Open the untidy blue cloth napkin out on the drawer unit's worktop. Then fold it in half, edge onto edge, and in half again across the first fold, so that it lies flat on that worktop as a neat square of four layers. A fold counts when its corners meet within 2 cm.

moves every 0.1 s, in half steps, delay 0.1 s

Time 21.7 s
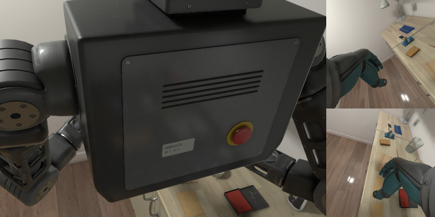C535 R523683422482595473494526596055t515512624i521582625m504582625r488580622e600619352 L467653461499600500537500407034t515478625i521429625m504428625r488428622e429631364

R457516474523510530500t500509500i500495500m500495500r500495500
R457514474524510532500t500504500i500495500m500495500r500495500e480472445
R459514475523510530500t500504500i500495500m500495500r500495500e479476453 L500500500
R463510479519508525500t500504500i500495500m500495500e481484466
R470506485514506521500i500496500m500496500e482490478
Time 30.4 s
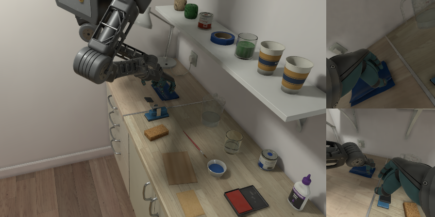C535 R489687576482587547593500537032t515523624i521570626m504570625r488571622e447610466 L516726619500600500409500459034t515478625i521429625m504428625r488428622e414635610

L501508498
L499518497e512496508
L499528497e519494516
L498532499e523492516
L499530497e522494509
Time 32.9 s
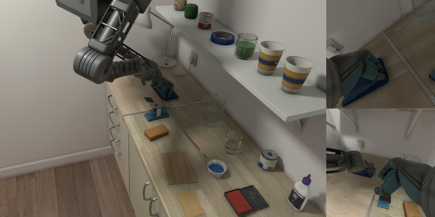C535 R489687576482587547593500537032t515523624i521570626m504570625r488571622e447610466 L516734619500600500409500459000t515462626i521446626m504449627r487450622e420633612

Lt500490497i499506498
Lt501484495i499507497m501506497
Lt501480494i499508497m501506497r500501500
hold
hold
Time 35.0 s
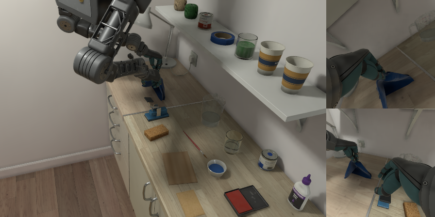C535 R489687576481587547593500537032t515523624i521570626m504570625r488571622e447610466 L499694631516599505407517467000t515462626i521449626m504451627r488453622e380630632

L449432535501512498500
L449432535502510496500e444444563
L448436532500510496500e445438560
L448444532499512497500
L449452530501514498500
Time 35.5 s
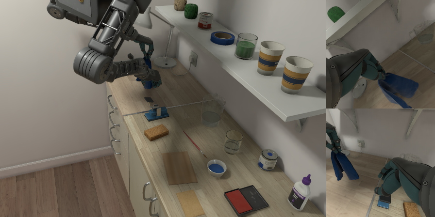C535 R489687576481587547593500537032t515523624i521570626m504570625r488571622e447610466 L485677639520598505405520477000t515462626i521449626m504451627r488453622e365617647

L453464526500522500500
L458474521501530503500
L459480524500536504500
L456484520498536504500
L462488519498530504500
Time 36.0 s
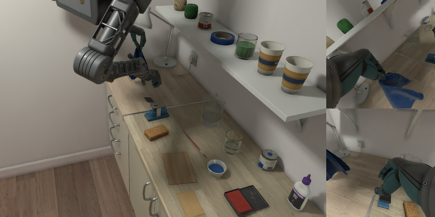C535 R489687576482587547593500537032t515523624i521570626m504570625r488571622e447610466 L473668645519598501402519499000t515462626i521449626m504451627r488453622e356596662

L470492514499522502500
hold
L495500502
hold
L500500500
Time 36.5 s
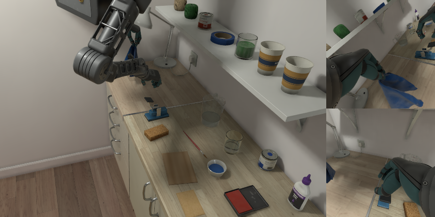C535 R489687576482587547593500537032t515523624i521570626m504570625r488571622e447610466 L467666648518598497403518514000t515462626i521449626m504451627r488453622e355585668

hold
hold
hold
hold
hold
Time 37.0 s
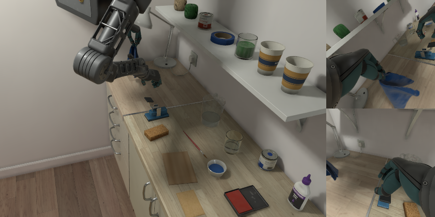C535 R489687576482587547593500537032t515523624i521570626m504570625r488571622e447610466 L467666648518598497403518514000t515462626i521449626m504451627r488453622e355585668

hold
hold
hold
hold
hold
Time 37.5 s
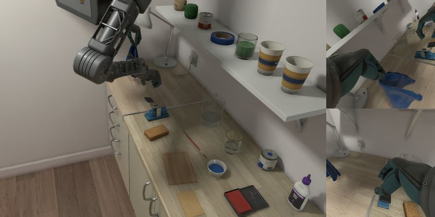C535 R489687576482587547593500537032t515523624i521570626m504570625r488571622e447610466 L467666648518598497403518514000t515462626i521449626m504451627r488453622e355585668

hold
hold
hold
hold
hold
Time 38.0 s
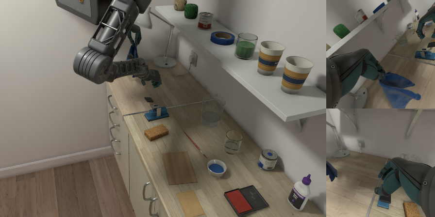C535 R489687576482587547593500537032t515523624i521570626m504570625r488571622e447610466 L467666648518598497403518514000t515462626i521449626m504451627r488453622e355585668

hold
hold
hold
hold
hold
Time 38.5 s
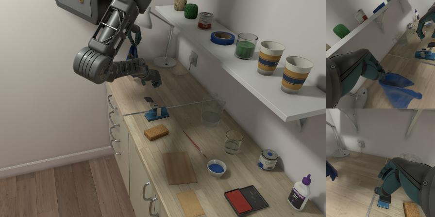C535 R489687576482587547593500537032t515523624i521570626m504570625r488571622e447610466 L467666648518598497403518514000t515462626i521449626m504451627r488453622e355585668

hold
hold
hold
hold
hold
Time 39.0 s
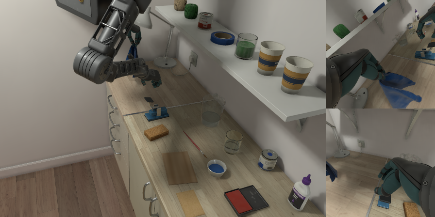C535 R489687576482587547593500537032t515523624i521570626m504570625r488571622e447610466 L467666648518598497403518514000t515462626i521449626m504451627r488453622e355585668

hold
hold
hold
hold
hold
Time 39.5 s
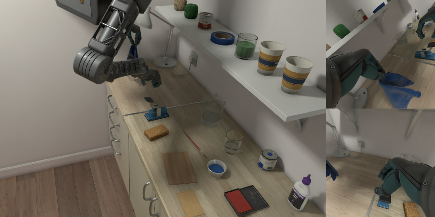C535 R489687576482587547593500537032t515523624i521570626m504570625r488571622e447610466 L467666648518598497403518514000t515462626i521449626m504451627r488453622e355585668

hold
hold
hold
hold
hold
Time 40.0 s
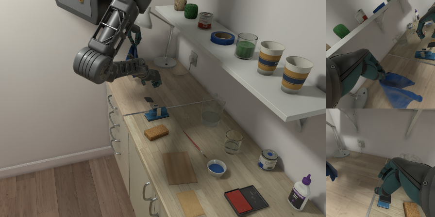C535 R489687576482587547593500537032t515523624i521570626m504570625r488571622e447610466 L467666648518598497403518514000t515462626i521449626m504451627r488453622e355585668

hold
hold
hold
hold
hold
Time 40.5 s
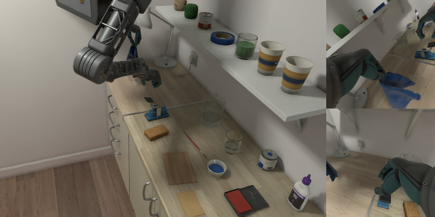C535 R489687576482587547593500537032t515523624i521570626m504570625r488571622e447610466 L467666648518598497403518514000t515462626i521449626m504451627r488453622e355585668

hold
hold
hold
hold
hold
R503502508502498501500 L501500498500494500500
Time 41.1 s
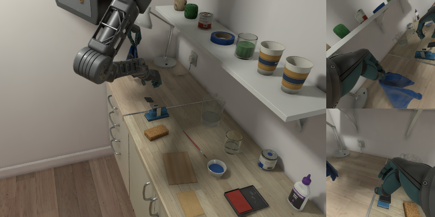C535 R489687576482587547593500537032t515523624i521570626m504570625r488571622e447610466 L467666648518598497403518514000t515462626i521449626m504451627r488453622e355585668

R505506516504496502500t500501500r500499500e538518496 L502498496500488500500
R510512530507492504500e559530498 L504498496500482500500
R512516539510488507500t501502500i500499500e569536506 L507496495500478500500
R513518545512486508500t500501500e571538511 L505498494500478500500
R513516545512486508500t500501500e573536514 L504498496500478500500
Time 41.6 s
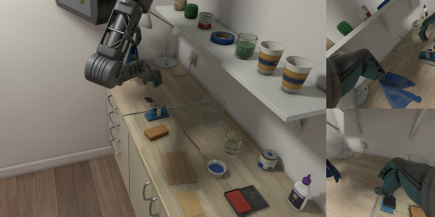C535 R490689582476584549591501542031t515524624i521570626m504570625r488570622e457616466 L468665647518598499402518503000t515462626i521449626m504451627r488453622e353588665

R513516545512488508500m500499500e574532517 L505498494500476500500
R513518545512488508500 L507496495502476501500
R513518545512486508500 L505496494502478501500
R512518547512486508500i500499500r500499500 L504498496500478500500
R514516547513488506500 L504498496500476500500
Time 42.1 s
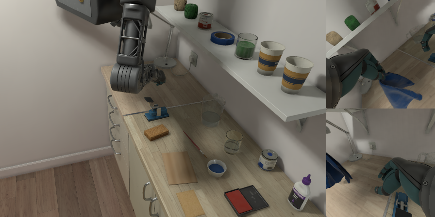C535 R493694593464576554585502553030t515525624i521569626m504569625r488570622e476624471 L469665646517598503403517483000t515462626i521449626m504451627r488453622e352596659

R512516547512488508500r500499500 L505498494500476500500
R513516545512486508500t501505499i500497499m500499500 L505498494500478500500
R515518546510486507500t501500500i500499500m500501500r500499500 L507498495500478500500e508528479
R513518545511488505500t500504500i500497500m500499500 L505496494500478500500
R512516544513488506500t500508498i500495499m500498499 L505496494500478500500
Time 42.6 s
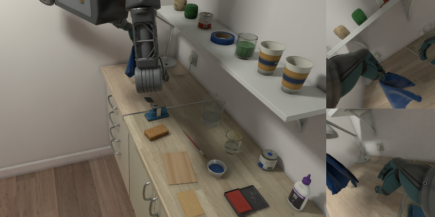C535 R495698605453568557578501563026t515527624i521567625m504569625r488569622e494628481 L470664645516598506409517463000t515462626i521449626m504451627r488453622e353604653

R510514534508490506500t499499500i500501500m500499500 L503498495502480501500
R509508522504494504500 L504498496502482501500
R503504513m500500501 L503498499500490500500
R500502504502498501500
R499500502
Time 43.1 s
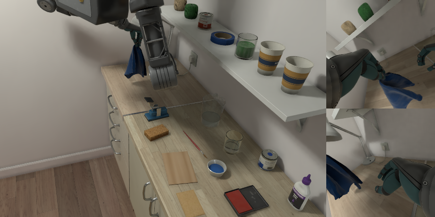C535 R497701613446562557573500568026t515526624i521567625m504568625r488568622e505629490 L471663644515598509416518449000t515462626i521449626m504451627r488453622e355610647

hold
hold
hold
hold
hold
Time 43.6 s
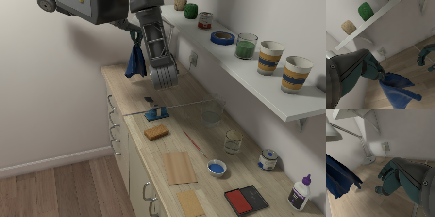C535 R497701613446561557573500569027t514526624i521568625m504568625r488568622e505629490 L471663644515598509416518449000t515462626i521449626m504451627r488453622e354610647

hold
hold
hold
hold
hold
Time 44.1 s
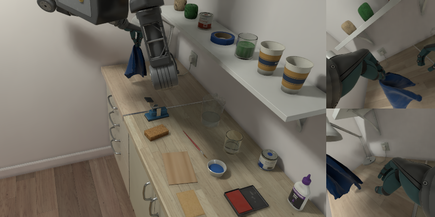C535 R497701613446561557573500569027t514526624i521568625m504568625r488568622e505629490 L471663644515598509416518449000t515462626i521449626m504451627r488453622e354610647

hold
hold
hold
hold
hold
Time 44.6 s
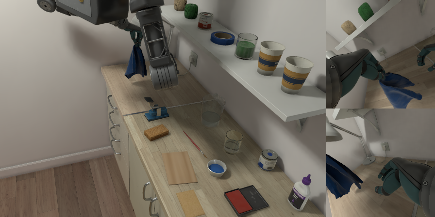C535 R497701613446561557573500569027t514526624i521568625m504568625r488568622e505629490 L471663644515598509416518449000t515462626i521449626m504451627r488453622e354610647

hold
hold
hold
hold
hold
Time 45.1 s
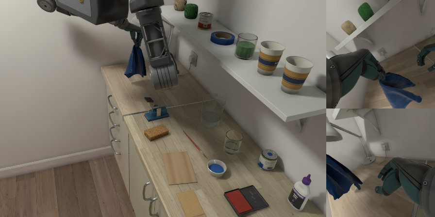C535 R497701613446561557573500569027t514526624i521568625m504568625r488568622e505629490 L471663644515598509416518449000t515462626i521449626m504451627r488453622e354610647

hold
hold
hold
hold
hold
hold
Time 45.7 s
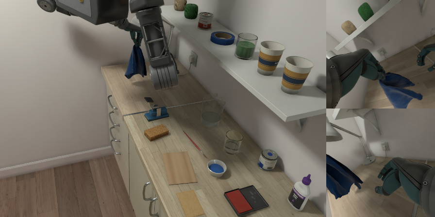C535 R497701613446561557573500569027t514526624i521568625m504568625r488568622e505629490 L471663644515598509416518449000t515462626i521449626m504451627r488453622e354610647

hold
Re490504497
hold
hold
Re485502499 L500500500
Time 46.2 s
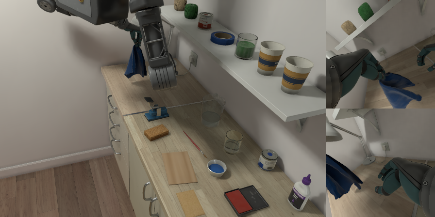C535 R497701613446561557573500569027t514526624i521568625m504568625r488568622e504630490 L471664644515598509416518449000t515462626i521449626m504451627r488453622e354610647

hold
Re481504497
R500500500
Re476506499
Re471506499
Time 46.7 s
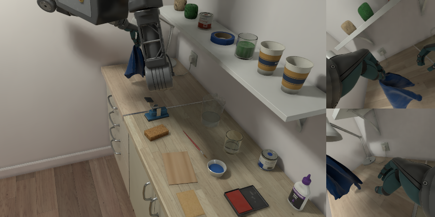C535 R497701613446561558573500569027t514526624i521568625m504568625r488568622e501630489 L471664644515598509416518449000t515462626i521449626m504451627r488453622e354610647

Re466506501
Re462508501
Re451508504
R498500499e440510508
Re428508513
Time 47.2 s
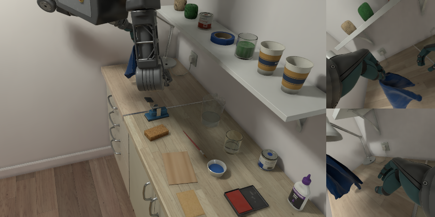C535 R497701613446561558573500569027t514526624i521568625m504568625r488568622e492632490 L471664644515598509416518449000t515462626i521449626m504451627r488453622e354610647

Re420508520
R493502501502504501500e427504521
R482506504502510501500e449500512
R471508508505518503500
R460510513509526504500
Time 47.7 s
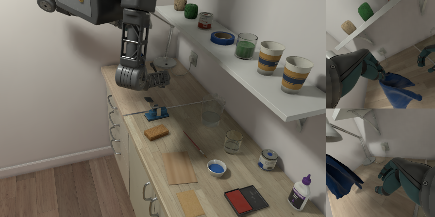C535 R496701614448561560575500566027t514526624i521568625m504568625r488568622e474634494 L471664644515598509416518449000t515462626i521449626m504451627r488453622e354610647

R451512518508532506500e504500496
R449514517506534505500e540504496
R454512515509534504500e537506507
R456518512508534506500e504506524
R459510520509528504500e478506534
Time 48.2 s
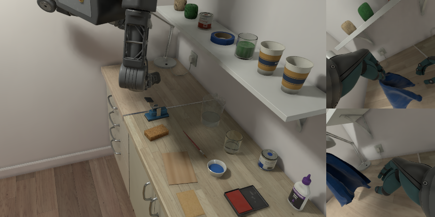C535 R485704618464554576590500544027t514526624i521568625m504568625r488568622e477634494 L472664644515598509416518449000t515462626i521449626m504451627r488453622e354610647

R471504526
R482502527502506501500
R487502527500502500500
R487502529
R489502530
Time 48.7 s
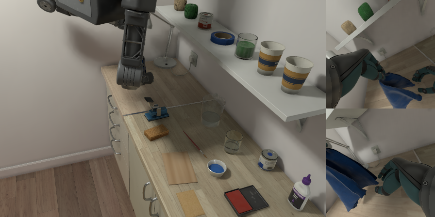C535 R478705625473550583595500531027t514526624i521568625m504568625r488568622e473635502 L471664644515598509416518449000t515462626i521449626m504451627r488453622e354610647

R490502529
R490502524
R494500517
R498500508
hold
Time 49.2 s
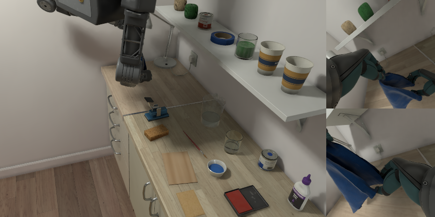C535 R476705631473550582595500531027t514526624i521568625m504568625r488568622e471636508 L471664644515598509416518449000t515462626i521449626m504451627r488453622e354610647

hold
hold
Rt501505500i500495500m500495500r500495500
hold
Ri500495500m500494500r500495500
Rt500503500i500495500m500494500r500495500
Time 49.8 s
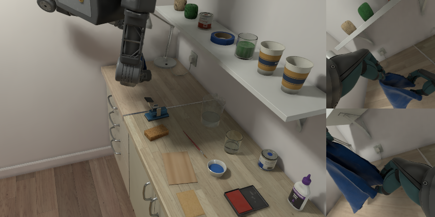C535 R476705632473550582595500531020t515529624i521564625m504564626r488565622e471636508 L471664644515598509416518449000t515462626i521449626m504451627r488453622e354610647

Rt500503500i500495500m500494500r500495500
Rt500503500i500495500m500494500r500495500
Rt500503501i500495500m500494500r500495500
Rt500504501i500495500m500494500r500495500
Rt500504500i500494500m500494500r500495500
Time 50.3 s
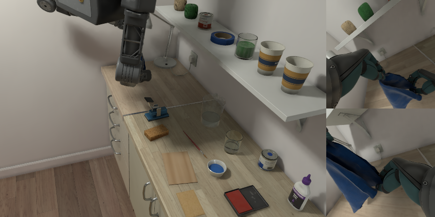C535 R476705631473550582595500531008t515533624i521557626m504555626r488558622e471636508 L471664644515598509416518449000t515462626i521449626m504451627r488453622e354610647

Rt500507500i500494500m500494500r500495500
R500500500500498500500t500507499i500494499m500495499r500495500
R503496499501492503500i500494498r500495500
R505492498500486504500t500508499m500497499r500495500 L499502502
R511486496501482507500t500507498i500496499 L497502505500502500500
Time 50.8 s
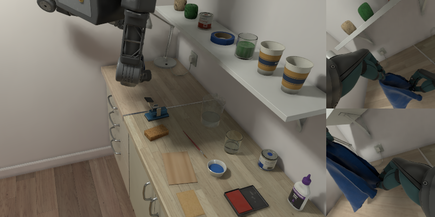C535 R476705631471550582594500533000t515538625i521551626m504549626r488550622e472636508 L471664644515598509416518449000t515462626i521449626m504451627r488453622e354610647

R513480496501478507500t501511496i499494498m500496498 L493502510500504500500
R517472493502476505500t501516494i499491497m500494497 L491502513500504500500
R518466491504474504500 L489504513500506500500
R518462491504472504500 L488506514500506500500
R520456492504472502500 L490506515500506500500
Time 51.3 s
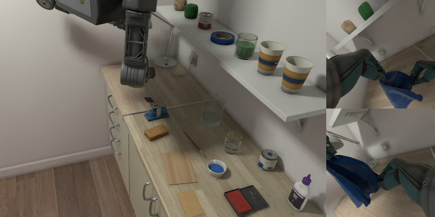C535 R478699629453547575586504551000t515538625i522550625m503549626r488547622e478636502 L469664646515598509414518452000t515462626i521449626m504451627r488453622e353607649

R513454493504472502500 L487506516500506500500
R513456496504472497500 L487504516500506500500
R517454497502470492500 L490504515500506500500
R510454498499468488500 L488504514500506500500
R506454501497468483500 L487506516500506500500
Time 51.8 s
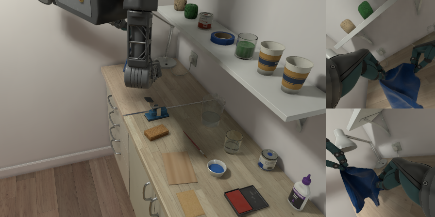C535 R482688627436546562570502572000t515538625i522550625m503548626r488547622e483635497 L467665650516598508412518456000t515462626i521449626m504451627r488453622e350601653

R504456504497468479500i498492497 L490504515500504500500
R502462505496468476500 L491504513500504500500
R500470504495472475500 L493502510
R500478504493478479500 L496502507500502500500
R498486504493484483500 L496502503
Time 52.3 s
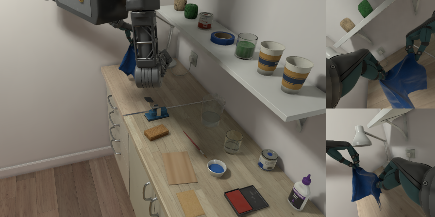C535 R483679627432561541547493588000t514539625i521550625m503548626r488547622e492634499 L464667654516598507410518460000t515462626i521449626m504451627r488453622e348597655

R499494502
R500496500497498496500
hold
hold
hold
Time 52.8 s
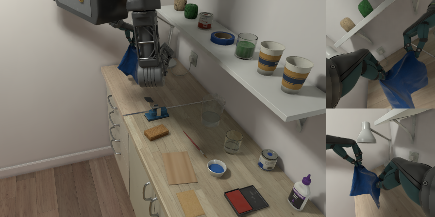C535 R483677627434568534540493591000t514539625i521550625m503548626r488547622e494635500 L464667654516598507410518460000t515462626i521449626m504451627r488453622e348596655

hold
hold
hold
hold
hold
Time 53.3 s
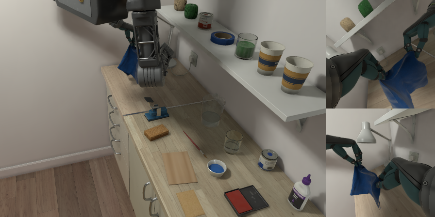C535 R483677627434568534540493591000t514539625i521550625m503548626r488547622e494635500 L464667654516598507410518460000t515462626i521449626m504451627r488453622e348596655

hold
hold
hold
R497494501499498493500 L500500500500502500500
R496486503494494486500 L500502500
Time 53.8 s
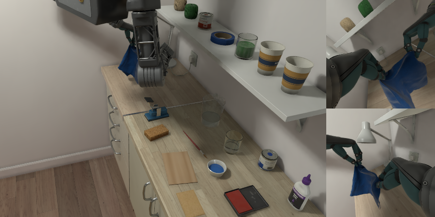C535 R483677627434568534540493591000t514539625i521550625m503548626r488547622e494635500 L464667654516598507410518460000t515462626i521449626m504451627r488453622e348596655

R493476505491492478500e485504512 L498504499500502500500
R495470506488492471500 L497508496500504500500
R491470504486490470500 L496512496500506500500
R495468506487490469500 L497512496500508500500
R496468504487490469500 L498514495500508500500
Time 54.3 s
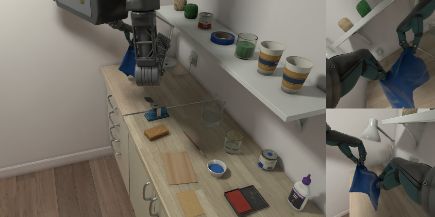C535 R482672628447582523533494594000t514539625i520550626m503548626r488547622e491635504 L463668654517598507409518463000t515462626i521449626m504451627r488453622e348596655

R493470505485490468500e518500531 L496514494500508500500
R493470505485490468500e534498535 L496516494500508500500
R495470506487490469500e533498537 L496516496500508500500
R493470505486490470500e533496541 L495516493500508500500
R491470504486490470500e539492547 L495516493500508500500
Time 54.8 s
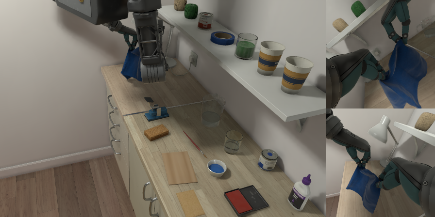C535 R481664628472596509523498597000t514539625i520550626m503548626r488547622e496635511 L463672652517598506406518470000t515462626i521449626m504451627r488453622e348596656

R493470505487490469500e531490549 L498516495500508500500
R493472505487490469500e517492551 L498514495500508500500
R491472504486490470500 L496514494499508502500
R493472505484490470500 L496514496499506502500
R493472505485492468500 L497512496500506500500
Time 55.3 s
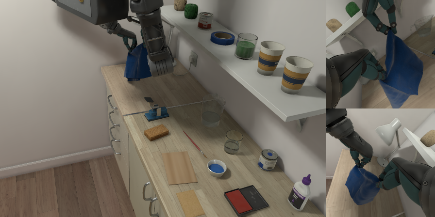C535 R480657629499600495515505599000t514539625i521550626m503548626r488547622e502634524 L462676650517598504404517477000t515462626i521449626m504451627r488453622e348596656

R493472505487492469500 L497510496
R494476504488492474500 L496508498500504500500
R496482503491494482500
R497488501496496491500
hold
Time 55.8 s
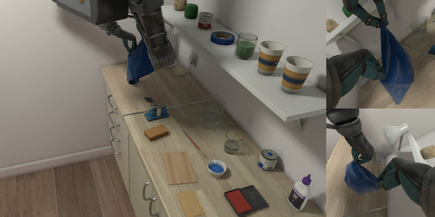C535 R480651630523596485511513599000t515539625i521551626m503549626r488547622e503631536 L462678649518598503404518481000t515462626i522449626m504451627r488453622e349596656

R503496499
L496506503
hold
hold
hold
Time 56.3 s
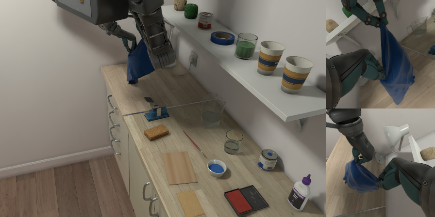C535 R479651630525596484510513599000t515539625i521552626m503549626r488547622e503631536 L462678649518598503404518481000t515462626i522449626m504451627r488453622e349596656

hold
hold
hold
hold
R502496501 L497510501t501483495i499507497m500505497r500499500
L499516497t501489497i499502499m500501498r500496500
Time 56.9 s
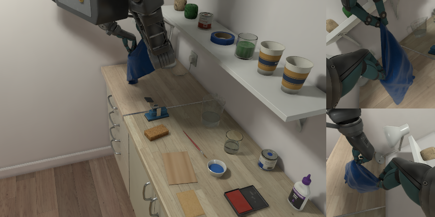C535 R479651630525596484510513599000t515539625i521552626m503549626r488547622e503631536 L462678649518598503404518481000t515462626i522449626m504451627r488453622e349596656

R502496501 L498520495t500500498i500492501m500493499r500489501
R502496501 L498522495t500499498i500497500m500495499r500492500
L500520496t500506498i500489500m500489499r500492500
R499498502 L504516493t500503499i500491500m500496500r500497499
L504514493t500507499i500485498m500493500r500493500
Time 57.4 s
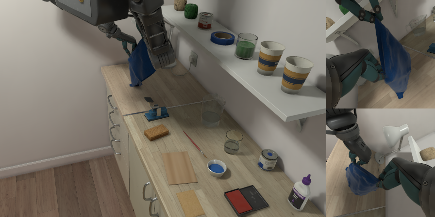C535 R480650630525596485510513599000t515540625i521552626m503549626r488547622e503631537 L462682648517599503403517481003t515463625i521445627m504444625r488444622e349599654

R499498502 L504512493t500504500i500496498
R500498500500492500500 L503504499i500500499r500496500
R498496499500484500500 L499500506t500502501i500502500m500498500r500498500
R498496499500476500500 L497494514500498500500
R498496499500470500500 L495492518500496500500t500501500m500499500r500498500
